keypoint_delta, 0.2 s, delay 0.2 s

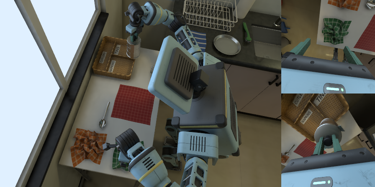R 30 946 944, 0 100 0, 66 0 75, 26. L 7 957 224, 0 100 0, 19 0 98, 110. Base. Camera 1183, 6 87 50, 100 -7 0

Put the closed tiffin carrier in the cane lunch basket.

R475498537516499520482500480 L500500500 B500500500
